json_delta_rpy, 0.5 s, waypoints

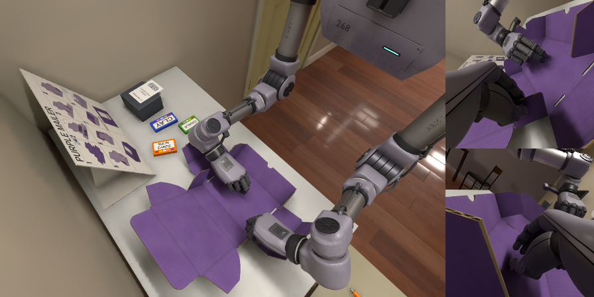R 398 -27 23, -2 41 -91, -3 91 41, 15, tips 16 33 124, 22 62 125, 5 63 125, -11 40 66, -27 38 60. L 486 112 76, 30 -25 -92, 14 97 -21, 0, tips 15 -41 123, 21 -53 125, 5 -53 125, -12 -43 56, -28 -40 51. Base. Camera 663 133 746, -38 -37 -85, -75 67 4

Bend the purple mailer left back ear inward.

{"right": {"position": {"x": -1.2, "y": -2.3, "z": -7.0}, "rotation": {"roll": -0.1, "pitch": -0.2, "yaw": 0.0}, "grip": 0.43, "thumb": {"thumb_x": -7.9, "thumb_y": -26.2, "thumb_z": 1.9}, "index": {"index_x": 0.0, "index_y": 0.3, "index_z": 0.4}, "ring": {"ring_x": 0.1, "ring_y": 0.5, "ring_z": 0.3}, "little": {"little_x": -0.1, "little_y": -0.5, "little_z": -0.4}}, "left": {"position": {"x": -20.8, "y": -1.0, "z": -3.6}, "rotation": {"roll": -1.1, "pitch": -14.7, "yaw": -0.9}, "thumb": {"thumb_x": 4.3, "thumb_y": -26.6, "thumb_z": -12.9}, "index": {"index_x": -1.0, "index_y": 12.7, "index_z": -5.4}, "middle": {"middle_x": 0.0, "middle_y": 13.4, "middle_z": -7.6}, "ring": {"ring_x": 0.1, "ring_y": -0.9, "ring_z": -0.4}, "little": {"little_x": 0.2, "little_y": 0.0, "little_z": -0.1}}, "base": {"forward": 0.0, "left": 0.1, "turn_left": 0.0}}
